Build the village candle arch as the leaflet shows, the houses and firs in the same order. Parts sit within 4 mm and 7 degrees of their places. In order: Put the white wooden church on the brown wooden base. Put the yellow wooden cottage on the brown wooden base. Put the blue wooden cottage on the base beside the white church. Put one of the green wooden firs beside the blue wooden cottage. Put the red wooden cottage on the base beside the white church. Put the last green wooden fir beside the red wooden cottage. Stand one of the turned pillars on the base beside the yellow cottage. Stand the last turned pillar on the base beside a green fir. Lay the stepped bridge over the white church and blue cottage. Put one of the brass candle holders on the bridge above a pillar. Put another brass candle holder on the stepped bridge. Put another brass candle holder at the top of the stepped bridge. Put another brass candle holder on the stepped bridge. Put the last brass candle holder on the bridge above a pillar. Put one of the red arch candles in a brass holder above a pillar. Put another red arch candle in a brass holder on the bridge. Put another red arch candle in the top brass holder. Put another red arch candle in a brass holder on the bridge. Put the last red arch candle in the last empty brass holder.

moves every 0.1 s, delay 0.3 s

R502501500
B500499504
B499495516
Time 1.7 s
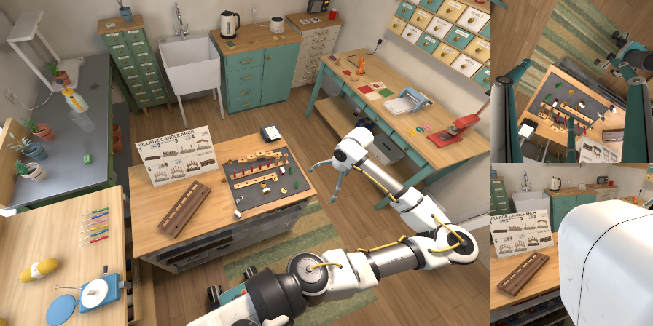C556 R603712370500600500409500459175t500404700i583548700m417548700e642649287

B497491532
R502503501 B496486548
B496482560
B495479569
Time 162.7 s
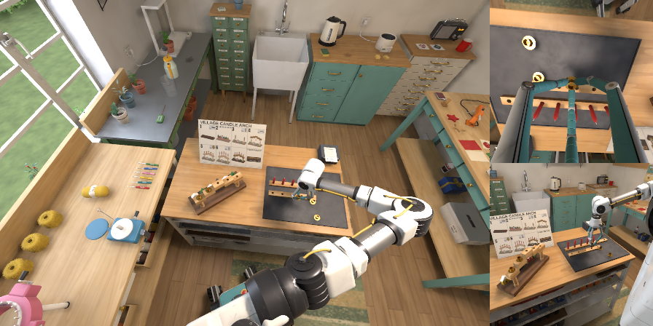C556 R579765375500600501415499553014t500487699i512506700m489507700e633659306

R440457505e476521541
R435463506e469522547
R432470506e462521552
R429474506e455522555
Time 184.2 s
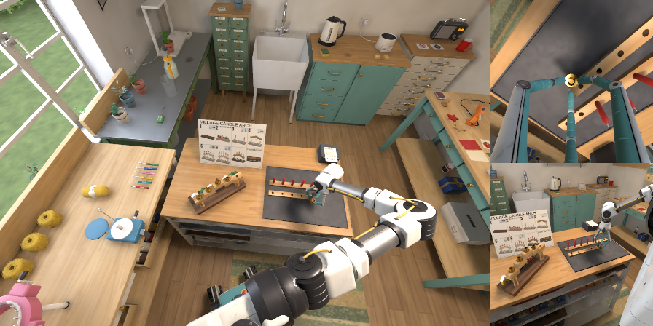C556 R605781376500600500483500599030t500479700i518511700m481510700e634657303

hold
hold
hold
Rt500508500i493496500m508496500
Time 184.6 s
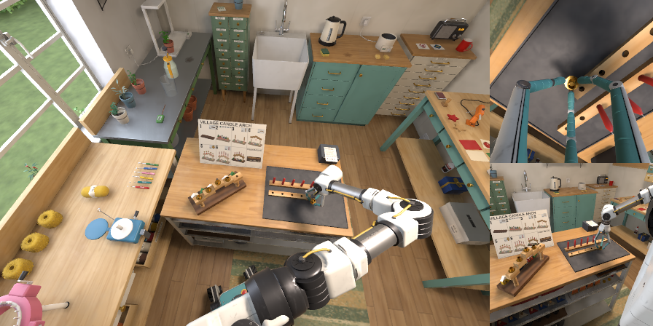C556 R605784376500600500483500599030t500479700i518511700m481510700e634659304

hold
hold
hold
Rt500503499i497497499m503499499
Rt500504499i495496498m504499498
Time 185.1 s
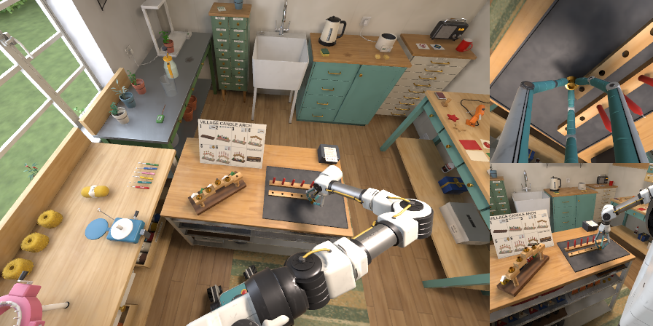C556 R605784376500600500483500599017t500485700i513508700m487507700e634659304

Rt500505498i494495497m505499497
Rt500506498i493495497m505498497
Ri492495497m506498497
Ri492494496m506497497
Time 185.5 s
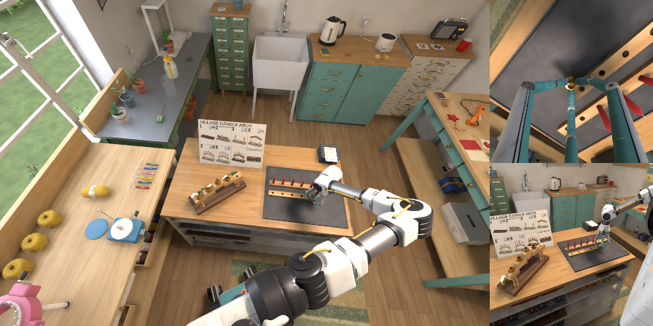C556 R605784376500600500483500599015t500486700i513507700m488507700e634659304

hold
hold
R501494499
R500486499
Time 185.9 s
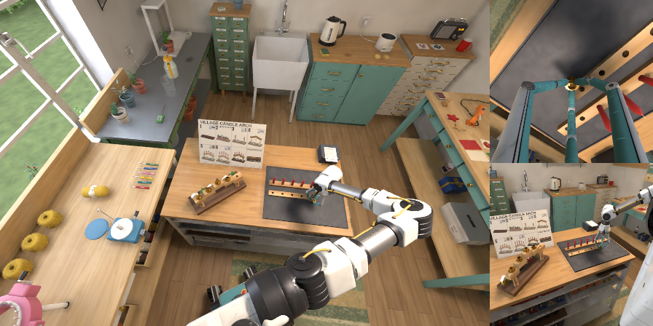C556 R605784376500600500483500599015t500487699i512507700m488508699e634659304

R498472500
R495460501
R487449503
R477444504e503495494
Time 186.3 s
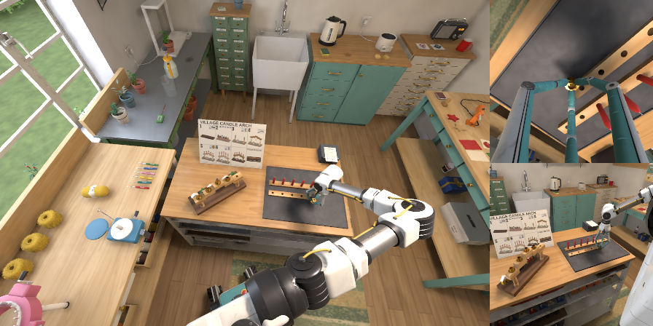C556 R605782376500600500483500599014t500487699i512507699m488507698e634658304

R465444507e500502502
R455448510500500500500
R447455512
R441462513
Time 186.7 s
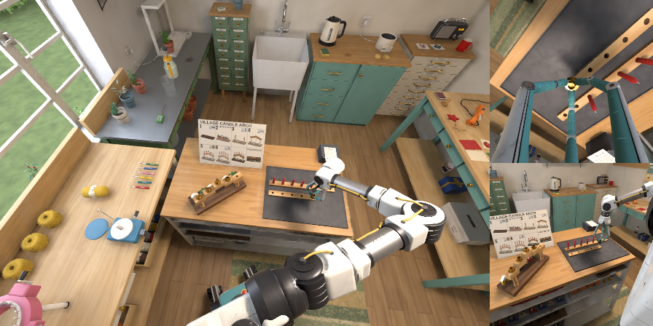C556 R602769377500600500483500599014t500487699i512507699m488507698e635654300

R437470514
R434475514
R432480515
R431483515
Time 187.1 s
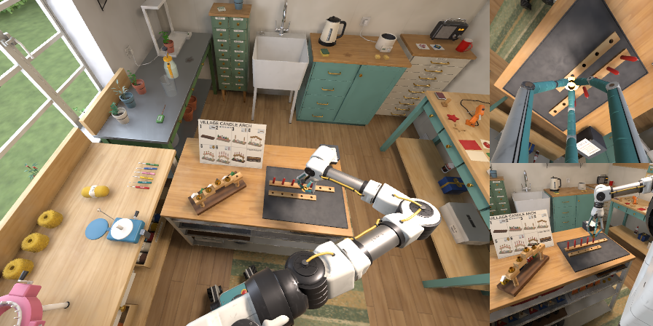C556 R586754381500600500483500599014t500487699i512507699m488507698e634656303

R430487515
R430490515e458524551
R430492516e454521551
R430494516
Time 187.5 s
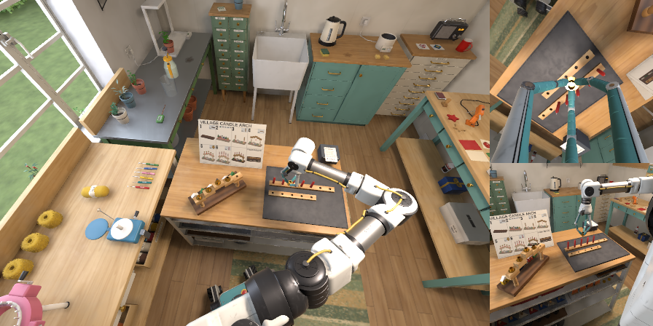C556 R562746386500600500483500599014t500487699i512507699m488507698e628663315

R429496516501500500500
R429497516
R429499515
R430500515
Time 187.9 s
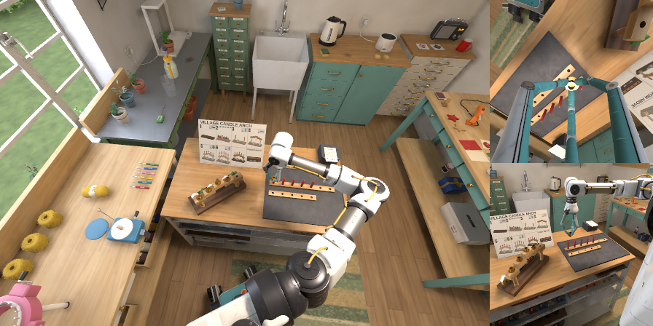C556 R540743391500600500483500599014t500487699i512507699m488507698e616669330

R430503515
R432505515e432510533
R438508514e436508527
R447512511
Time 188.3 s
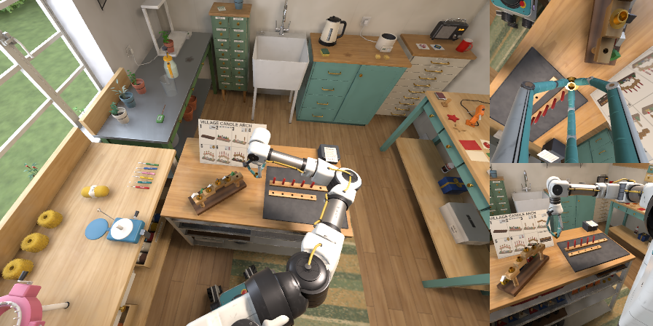C557 R518742396500600500483500599014t500487699i512507699m488507698e599675343

R463515508
R478517504
R491513502
R498508500
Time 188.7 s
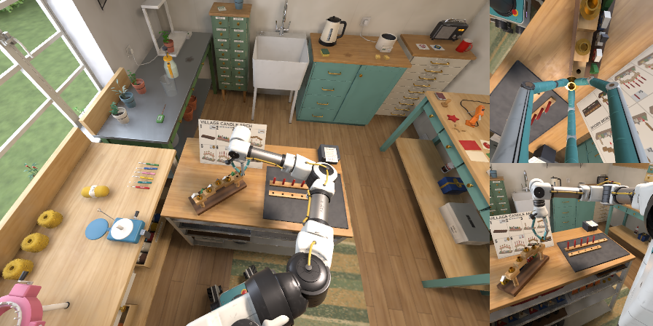C557 R499745400500600500483500599014t500487699i512507699m488507698e581678351

hold
hold
R501501499
hold
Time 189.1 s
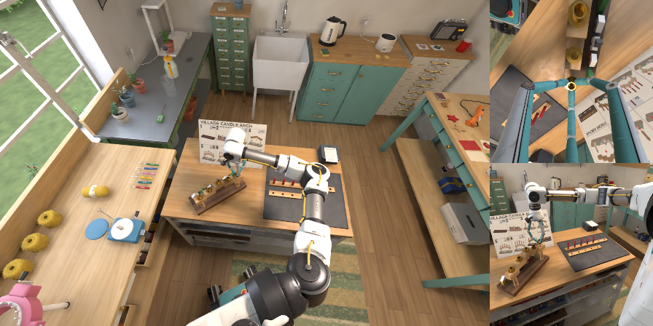C557 R494749401500600500483500599014t500487699i512507699m488507698e576680352

R502502500497500501500
R503504501491500503500
R503506501488500504500
R502507501
R501507500
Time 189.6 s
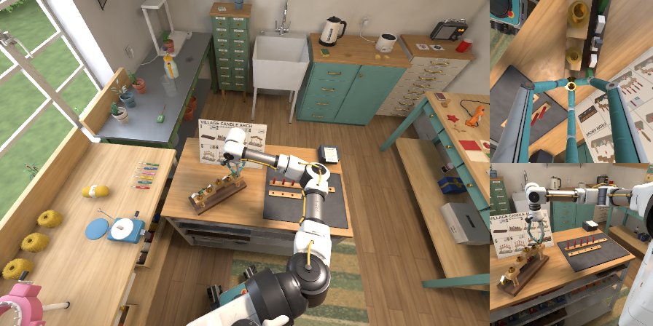C557 R494749401500600500483500599014t500487699i512507699m488507698e575681352

R501507498
R502507498
R502508499
R502509500
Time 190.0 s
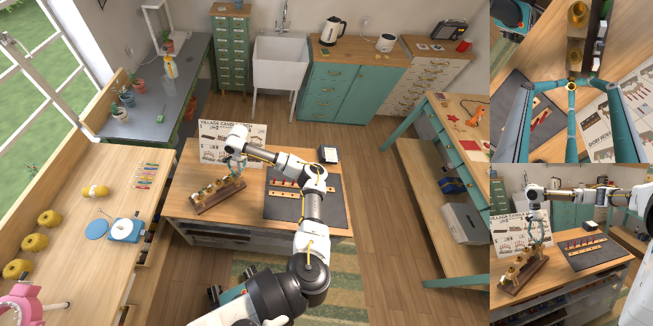C557 R494751401497599489483510598014t500487699i512507699m488507698e573681353

R501509500
R501508499
R501506499
hold
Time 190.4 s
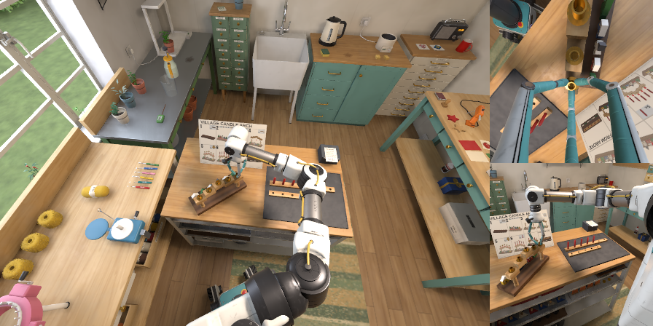C557 R494753401497599489483510598014t500487699i512507699m488507698e573682353

hold
hold
R502501499t500500501i500500501m500500501
Rt500500501i500500501m500500501
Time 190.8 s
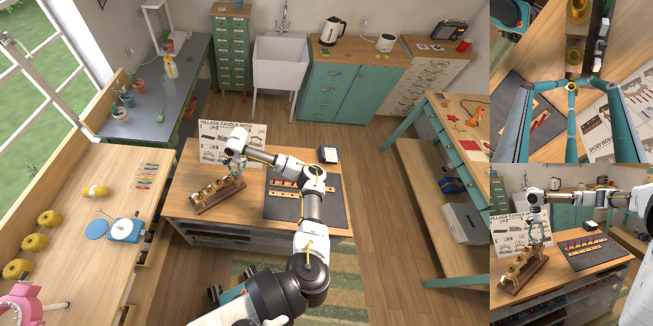C557 R494755401497599489483510598014t500487699i512507699m488507698e573683352

Rt500499500i501500500m499500500
R502500499t500499499i501500499m499501499
R502495499t500498499i501501499m498501499
R502488499t500497500i502501500m498502500
R506477499t500494500i504503500m496502500
R513470500m497502501
R529471502502500500500m497501501
R546479503e527487494
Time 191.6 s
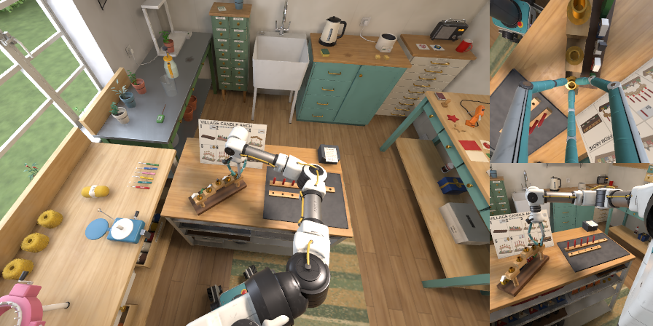C557 R494753401497599489483510598021t500483700i515508699m485509698e573683352

R560489504503500499500e537488489
R568496504503500499500
R570502505503500499500
R570507505503500499500
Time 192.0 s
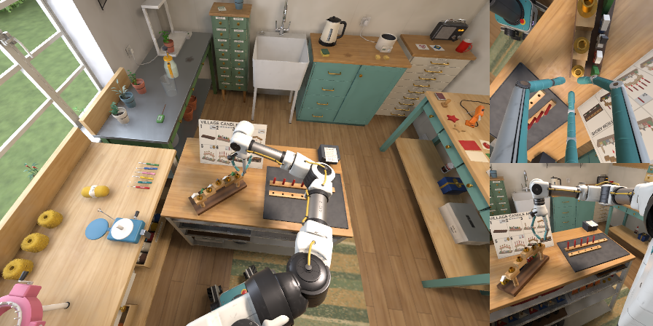C557 R501745402497600491483508598029t500479700i518510699m482511699e580679351

R568512505
R567518505503500499500
R563526504503500499500
R557534504503500499500
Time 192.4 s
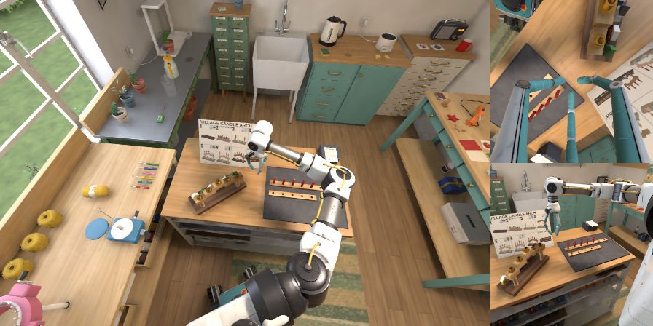C556 R524745404498600495483505598029t500479700i518511699m482510699e594676345

R545540503503500499500
R533542502e506508493
R520538500502500499500e500507498
R510530499
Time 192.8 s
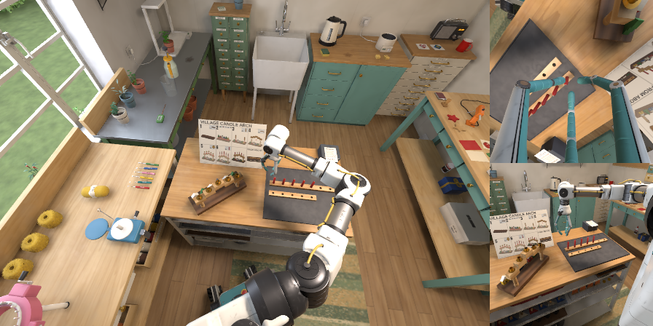C556 R543753406499600498483502599029t500479700i518511699m482510699e606675338

R505519499
hold
hold
hold
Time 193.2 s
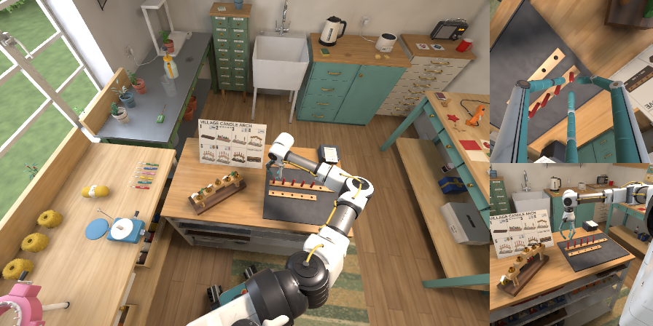C557 R549764407499600499483501599029t500479700i518511699m482510699e609677335

hold
R501507500501500500500t500502500i499499500m501499500
R501513500t500505499i495497499m506497499
R501522500t500502500i499499500m501499500
R501526500
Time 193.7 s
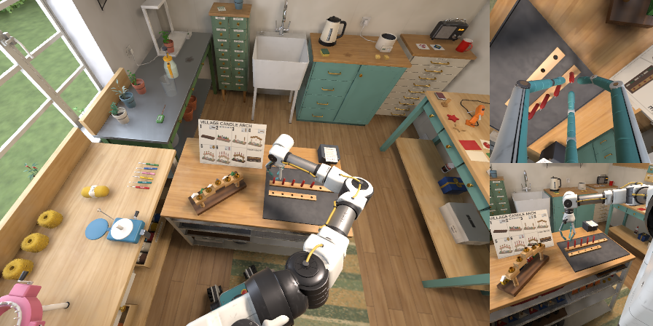C556 R550765407500600500483500599029t500479700i518511699m482510699e609678335

R501526500
R502522499t500499500
R502515499
hold
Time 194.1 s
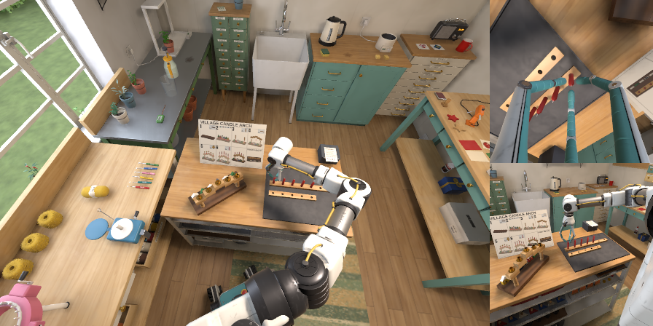C556 R549770407500600500483500599024t500482699i516509699m484509699e608680335

hold
hold
hold
Rt500508500i493496500m507496500
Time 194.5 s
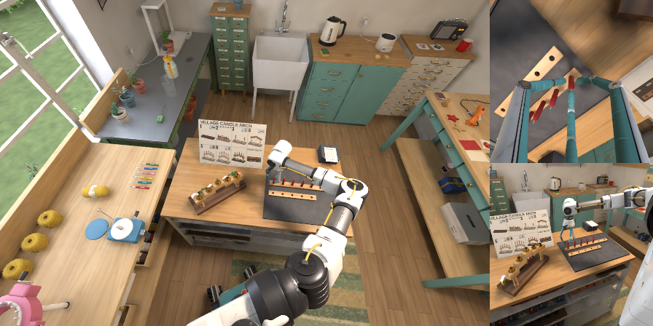C556 R550776407500600500483500599025t500481699i517509699m483509699e607682335

hold
hold
Rt500502500
Rt500503500i497499500m503499500
Rt500504500i496498501m504498500
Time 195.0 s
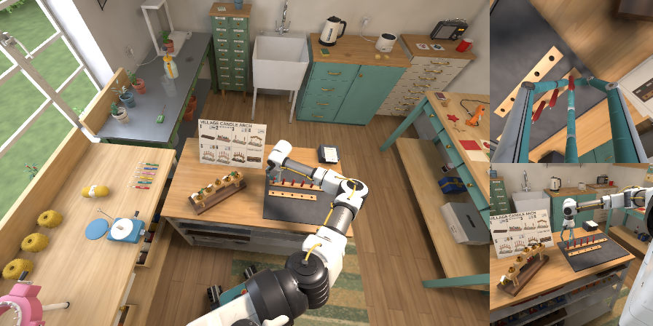C556 R550776407500600500483500599012t500488699i511506699m489506699e607682335

Rt500505500i495497501m506498500
Rt500505499i494497499m507497499
Rt500504498i493496497m507496497
Rt500504497i493496496m508495496
hold
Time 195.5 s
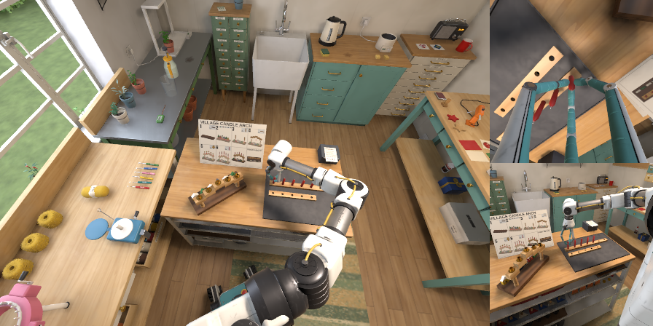C556 R550776407500600500483499599010t500489701i510506701m490506701e607682335

hold
hold
R501494499
R501486499
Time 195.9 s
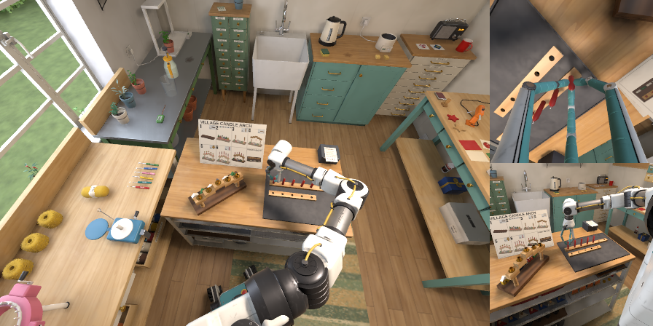C557 R550776407500600500483500599010t500489699i510506700m490506700e607682335

R500472499
R499460498
R495447497
R490439495
R481435492e492483511
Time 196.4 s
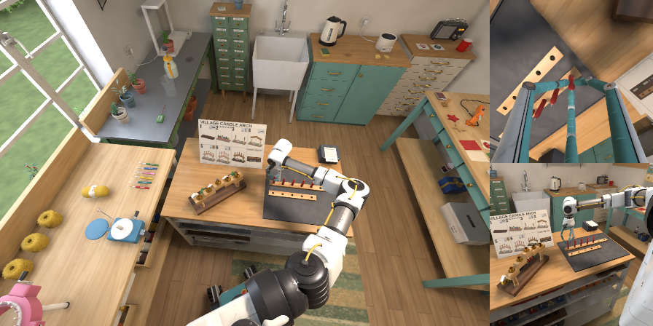C557 R550773407500600500483499599010t500489699i510505700m490506700e608681334

R473437489e488483514
R464441486e481488518
R457447482499500499500e475492521
R450454480e470496523
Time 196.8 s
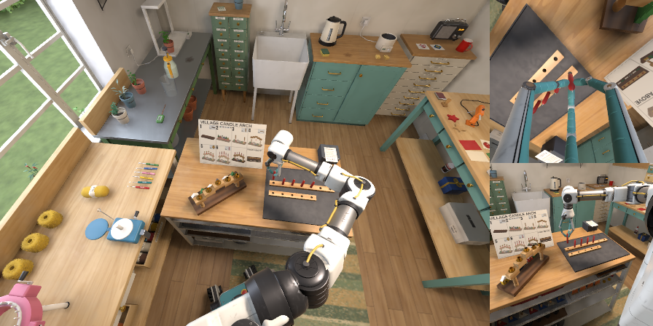C557 R547757406500600501483499599010t500489699i510505700m490506700e609675335

R445461478e466495525
R441467477
R439472476
R437478475
